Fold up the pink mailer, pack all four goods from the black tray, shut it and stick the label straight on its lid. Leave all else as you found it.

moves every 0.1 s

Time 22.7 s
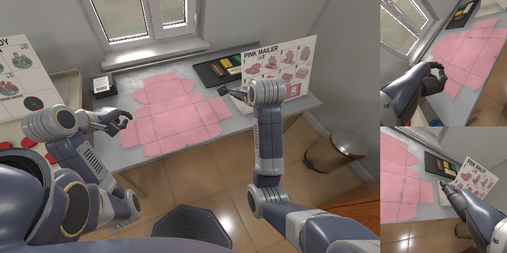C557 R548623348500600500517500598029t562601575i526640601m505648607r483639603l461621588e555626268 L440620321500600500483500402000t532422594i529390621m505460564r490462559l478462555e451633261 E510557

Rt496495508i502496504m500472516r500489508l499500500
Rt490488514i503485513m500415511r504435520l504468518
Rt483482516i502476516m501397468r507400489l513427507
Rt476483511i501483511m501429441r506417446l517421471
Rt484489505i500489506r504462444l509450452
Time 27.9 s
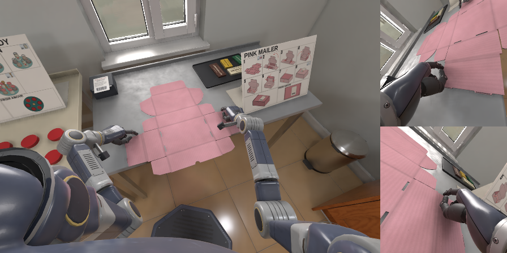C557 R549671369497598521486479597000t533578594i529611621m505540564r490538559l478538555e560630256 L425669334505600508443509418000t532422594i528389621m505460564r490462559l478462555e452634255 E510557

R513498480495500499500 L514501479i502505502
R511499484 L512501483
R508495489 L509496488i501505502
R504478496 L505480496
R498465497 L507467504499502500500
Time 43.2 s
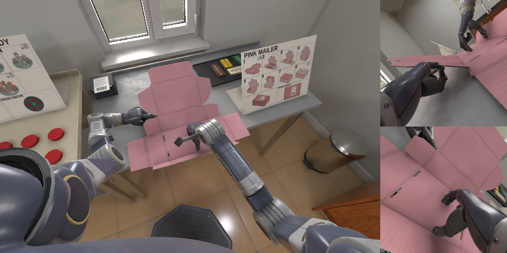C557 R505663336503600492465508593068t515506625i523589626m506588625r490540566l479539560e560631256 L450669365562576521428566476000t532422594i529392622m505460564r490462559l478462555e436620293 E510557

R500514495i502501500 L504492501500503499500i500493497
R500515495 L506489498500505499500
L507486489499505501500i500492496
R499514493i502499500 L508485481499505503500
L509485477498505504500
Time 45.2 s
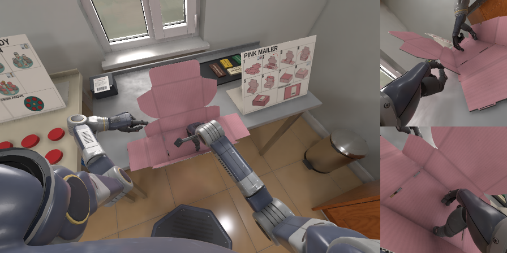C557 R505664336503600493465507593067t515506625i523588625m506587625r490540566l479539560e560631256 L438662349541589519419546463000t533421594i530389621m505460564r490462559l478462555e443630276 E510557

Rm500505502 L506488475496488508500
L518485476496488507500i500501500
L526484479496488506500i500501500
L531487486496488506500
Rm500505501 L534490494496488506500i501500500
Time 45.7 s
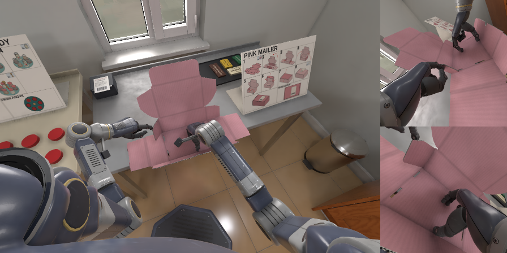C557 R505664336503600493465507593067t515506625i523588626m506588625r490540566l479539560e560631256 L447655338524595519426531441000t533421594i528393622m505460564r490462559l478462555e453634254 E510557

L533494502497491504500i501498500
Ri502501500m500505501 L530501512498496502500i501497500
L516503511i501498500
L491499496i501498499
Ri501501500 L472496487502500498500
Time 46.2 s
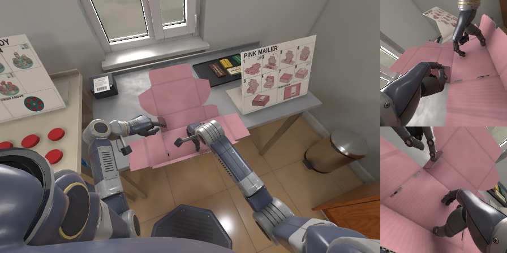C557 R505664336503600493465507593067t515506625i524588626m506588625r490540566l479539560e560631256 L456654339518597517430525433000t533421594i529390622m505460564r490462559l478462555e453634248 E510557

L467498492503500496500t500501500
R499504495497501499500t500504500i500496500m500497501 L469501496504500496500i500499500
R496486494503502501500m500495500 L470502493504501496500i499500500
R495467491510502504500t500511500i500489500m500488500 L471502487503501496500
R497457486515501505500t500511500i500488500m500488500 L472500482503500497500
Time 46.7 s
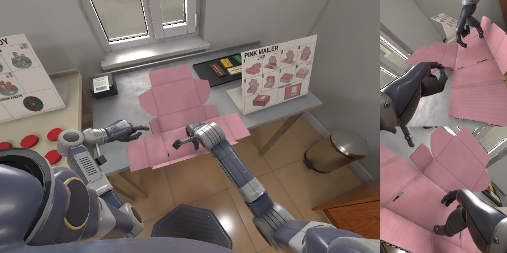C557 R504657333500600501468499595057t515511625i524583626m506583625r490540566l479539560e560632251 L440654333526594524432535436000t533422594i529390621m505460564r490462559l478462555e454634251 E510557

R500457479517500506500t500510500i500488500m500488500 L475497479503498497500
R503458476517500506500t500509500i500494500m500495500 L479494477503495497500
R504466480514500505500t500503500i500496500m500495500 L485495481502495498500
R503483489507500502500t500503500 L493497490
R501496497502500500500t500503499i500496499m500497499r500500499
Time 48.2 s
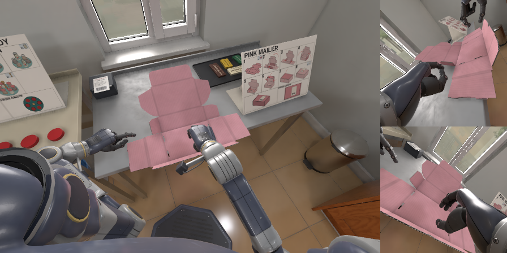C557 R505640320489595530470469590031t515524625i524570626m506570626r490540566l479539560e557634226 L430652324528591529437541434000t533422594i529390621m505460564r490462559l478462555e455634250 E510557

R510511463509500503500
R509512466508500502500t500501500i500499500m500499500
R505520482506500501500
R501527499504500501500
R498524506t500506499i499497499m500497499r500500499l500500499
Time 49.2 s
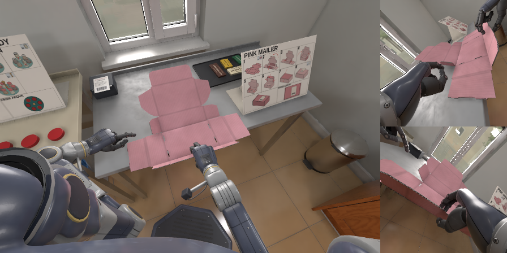C557 R507656314486591540471458586024t515527624i523566625m506566625r490540566l478539560e554626201 L430652325528591530437541434000t533422594i529390621m505460564r490462559l478462555e455634251 E510557

Rl501500500
Rt500503500i500497500m500496500
Rt500504500i500496500
Rt500504500i500496500m500495500
Rt500504500i500496500m500495500
Rt500503500i500496500m500495500
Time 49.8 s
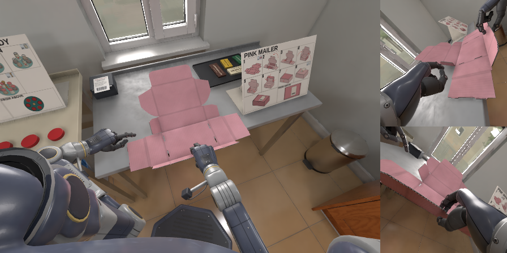C557 R507656314486591540471458586015t515531624i523562625m506561625r490540567l479539560e554626201 L430652325528591530437541434000t533422594i529390621m505460564r490462559l478462555e455634251 E510557

Rt500504500i500496500m500495500
Rt500504500i500496500m500495500
Rt500504500i500496500m500495500
Rt500504500i500495500m500495500
Rt499504500i500495500m500496500
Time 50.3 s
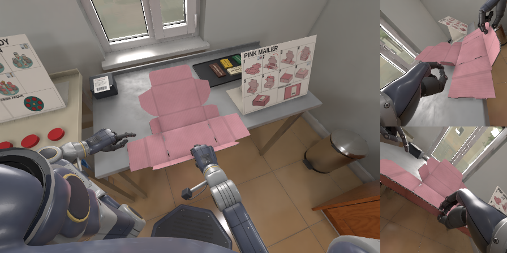C557 R507656314486591540471458586003t516537624i524555625m506554626r490540567l479539560e554626201 L430652325528591530437541434000t533422594i529390621m505460564r490462559l478462555e455634251 E510557

Rt499499500i500495500m500500499
Rt500507498i499497499m500496498r500500499l500500499
Rt503522491i498492496m499489494r500500497l500500497
Rt505535482i496486492m499484491
Rt505536479i496484491m498483489r500500497l501500497
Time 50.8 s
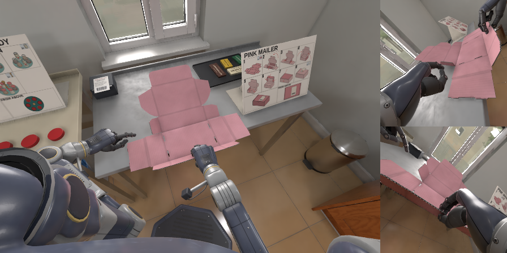C557 R507656314486591540471458586000t515539624i523552625m505552625r490540564l479539558e554626201 L430652325528591530437541434000t533422594i529390621m505460564r490462559l478462555e455634251 E510557

Rt505536480m499482489r500500497l501501497
Rt506535481i497484492r500500497
Rt505535481r500500497l500500498
Rr500500497l500500498
hold
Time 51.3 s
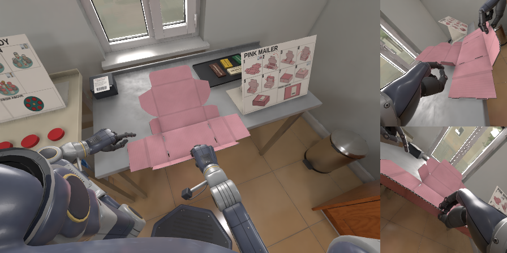C557 R507656314486591540471457586000t516540624i526551624m506551625r490540560l479540554e554626201 L430652325528591530437541434000t533422594i529390621m505460564r490462559l478462555e455634251 E510557

R499499500499500500500r500501497l500501498
R497498508495500499500
R495496517491500497500
R494496521489499496500m498483490r500501499l500501499
R494497521488499496500
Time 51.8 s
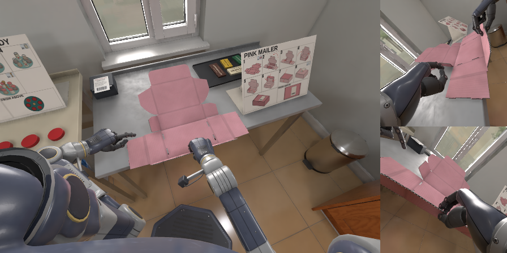C557 R505655320490595529469469590000t516539624i526551624m506551625r490541557l478541552e555632215 L430652325528591530437541434000t533422594i529390621m505460564r490462559l478462555e455634251 E510557

R495498520488499496500
R495498519489499496500t505535480r499502499
R494499520491499497500
R493499521494499498500
R494499522496500499500
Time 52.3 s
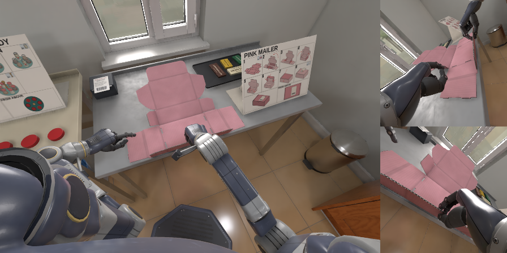C557 R501654331496599512466488593000t516540624i526551624m507551625r490543556l478542551e560633244 L430652325528591530437541434000t533422594i529390621m505460564r490462559l478462555e455634251 E510557

R495500521497500499500
R497500513498499500500
hold
hold
hold
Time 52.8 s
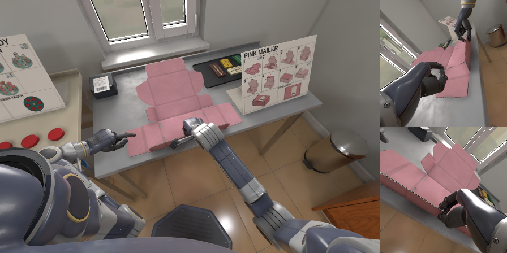C557 R500654337497600508465491593000t516540624i526551624m507551625r490543556l478542551e560631253 L430652324528591530437541434000t533422594i529390621m505460564r490462559l478462555e455634251 E510557

hold
R501500499500501500500 B500499502
R502500499 B501499503
R502500498500501500500 B501498505
R503500498 B501497506
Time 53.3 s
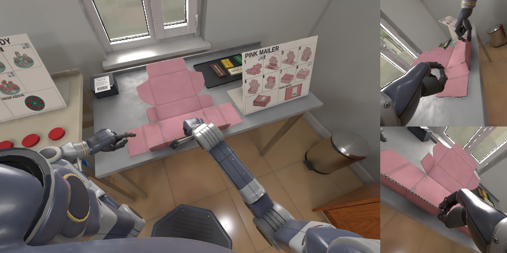C557 R500654337497600509467491594000t516540624i526551624m507551625r490543556l478542551e560631253 L430652324528591530437541434000t533422594i529390621m505460564r490462559l478462555e455634251 E510557

R503500498500501500500 B502496508
R504500497500502500500 B503496510
R505500498500503500500 B503496511
R505500498500503500500 B502495512
R505500497500503500500 B503494514
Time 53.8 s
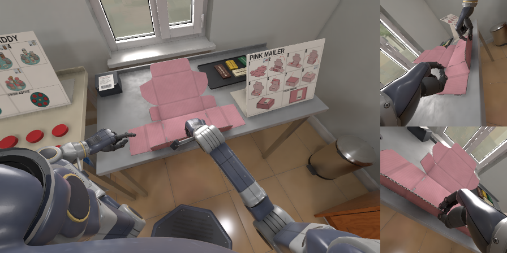C557 R502654336498600509471491595000t516540624i526551624m507552625r490543556l478542551e560632251 L430652324528591530437541434000t533422594i529390621m505460564r490462559l478462555e455634251 E510557

R505500496499503500500 B503493516
R506500496499503501500i493483492 B504493516
R506500496500503500500 B504493517
R506500496500504500500 B504492519
R506500496500504500500 B504492520
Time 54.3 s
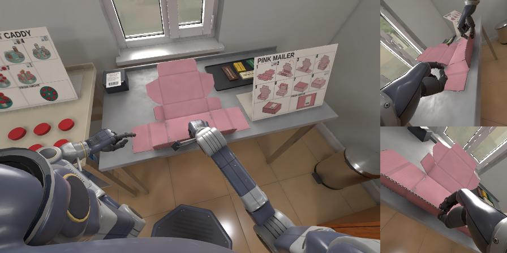C557 R505654335498600509477491597000t516540624i525551625m507552625r490543556l478542551e560633248 L430652324528591530437541434000t533422594i529390621m505460564r490462559l478462555e455634251 E510557

R507500495500504500500 B505491520
R507500495500504500500 B505491521
R507500495500504500500 B505491522
R507500495500505500500 B505491523
R507500494499505500500 B505490523
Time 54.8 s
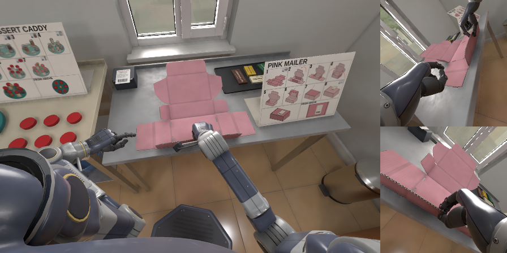C557 R509654332499600509485491598000t516540624i525551625m507552625r490543556l478542551e559633244 L430652324528591530437541434000t533422594i529390621m505460564r490462559l478462555e455634251 E510557

R507500494499504500500 B505490523
R507500494500504500500 B506490524
R508500494500505500500 B506490524
R507500494500505500500 B505490524
R507500494500505500500 B505490524
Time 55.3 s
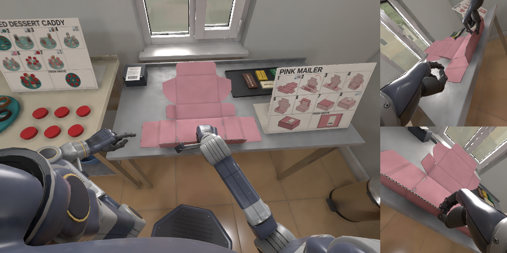C557 R513654329499600509494491599000t516540624i525551625m507552625r490543556l478542551e559634240 L430652324528591530437541434000t533422594i529390621m505460564r490462559l478462555e455634251 E510557

R506500493500505500500 B505490523
R506500494500504500500 B505490523
R506500494499504500500 B505491523
R506500494499505500500 B505491522
R505500494500504500500 B505491521
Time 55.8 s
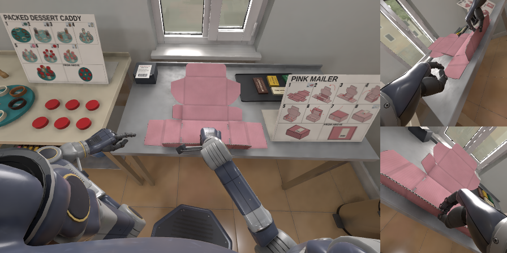C557 R516654327500600509503491600000t516540624i525551625m507551625r490543556l478542551e559634236 L430652324528591530437541434000t533422594i529390621m505460564r490462559l478462555e455634251 E510557

R505500493500504500500 B505491521
R506500494500504500500 B505492520
R505500494500503500500 B504492519
R504500494500503500500 B504492518
R504500495500504500500 B504493517
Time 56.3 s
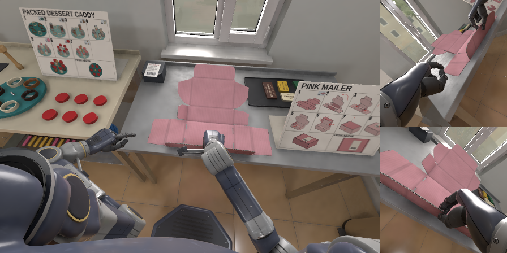C557 R519654324501600509510491599000t516540624i525552625m507551625r490543556l478542551e558634232 L430652324528591530437541434000t533422594i529390621m505460564r490462559l478462555e455634251 E510557

R504500495499503500500 B504494515
R503500495499503500500 B503494514
R503500496 B503494513
R503500496500502500500 B502495511
R503500496500502500500 B502496510
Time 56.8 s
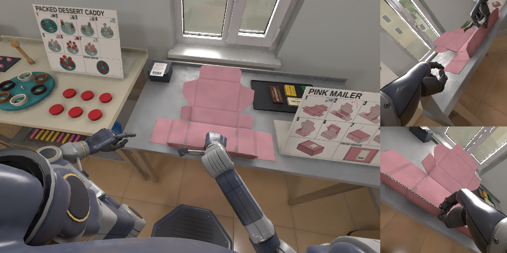C557 R520654322501600509515491598000t516540624i525552625m507551625r490543556l478542551e558634230 L430652324528591530437541434000t533422594i529390621m505460564r490462559l478462555e455634251 E510557

R502500497500502500500 B502497509
R501500498 B502497507
R501500498 B501498505
R501500498500501500500 B501498503
B500499502
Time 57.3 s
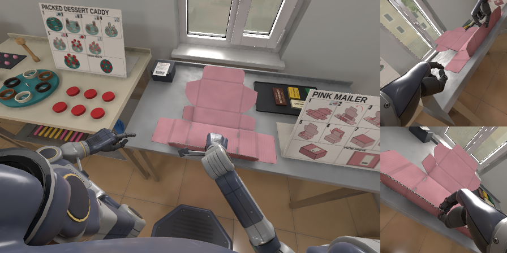C557 R521654321502600509518491598000t516540624i525552625m507551625r490543556l478542551e558634229 L430652324528591530437541434000t533422594i529390621m505460564r490462559l478462555e455634251 E510557

hold
hold
hold
hold
R501504500 L517504496500506500500
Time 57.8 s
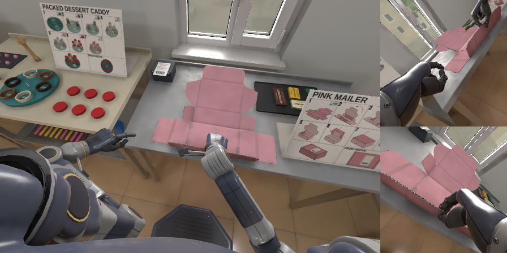C557 R521654321502600509518491598000t516540624i525552625m507551625r490543556l478542551e558634230 L430652324528591530437541434000t533422594i529390621m505460564r490462559l478462555e455634251 E510557

R501507500 L533509494500512500500
R501509500498500500500 L538510493500514500500
R501510501497501500500 L539510494500515500500
R501512503496501501500t504536480i495485492 L538510496500515500500
R502513503495501501500 L537509499500514501500
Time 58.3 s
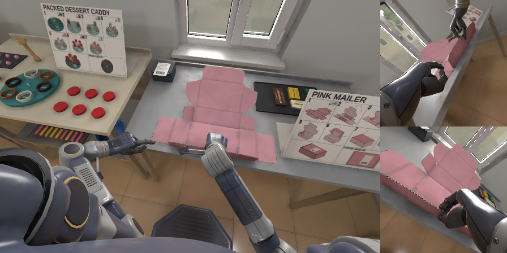C557 R521655322501600508518492598000t516539624i524550624m506550624r490543556l478542551e558634232 L450658322535591521422541453000t533422594i529390621m505460564r490462559l478462555e457634245 E510557

R502515503495501500500 L537507504499514502500
R502516503495501500500 L534505509498514503500
L526503517499511502500
L518501525499508502500
R501515500 L513498530499507503500
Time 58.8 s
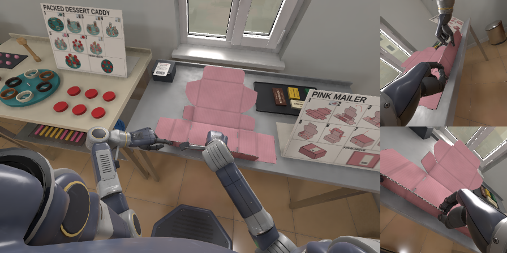C557 R521655323500600504519496598000t515538624i524549624m506550623r490543556l478542551e558634236 L466660328534593511411536471000t533422594i529390621m505460564r490462559l478462555e453634251 E510557

L513496532499508503500
L518496531499508504500
L524496526499508505500
L530497518499508505500
R501515499 L532497511498509504500
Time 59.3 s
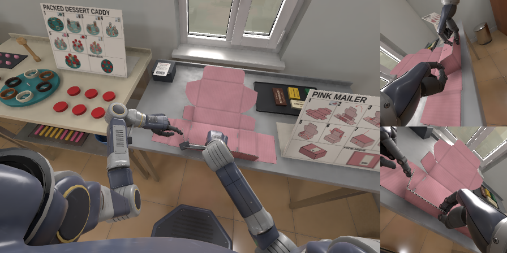C557 R521655323500600504519496598000t515538624i524549624m506549623r490543556l478542551e559634236 L477658342528596504405528485000t533422594i529391621m505460564r490462559l478462555e451633268 E510557

L530498503493510502500
L526499497488510500500
L521500493486510499500i500498500
L517501490485511500500i500497499
L513501487485511500500
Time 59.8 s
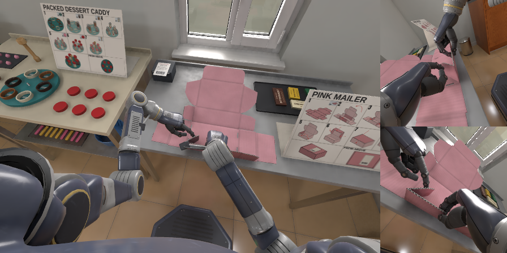C557 R521655323500600504519496598000t515538624i524549623m506549623r490543556l478542551e558634236 L490658339525594478403525499000t533422594i528390622m505460564r490462559l478462555e452629280 E510557

L510501486486509500500i501498499
L506501488490506500500
L502501492
L496500503505497500500
L491499514512492500500i502500500
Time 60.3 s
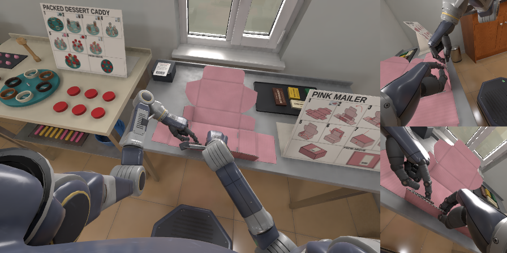C557 R521655323500600504519496598000t515538624i524549623m506549623r490543556l478542551e558634236 L492658334523591466403526504000t533422594i528388621m505460564r490462559l478462555e453628282 E510557

L488498517514489500500i501501501
L486498514514488500500
L485497508514487501500
L483497504512486501500i500501500
L483497501510485500500
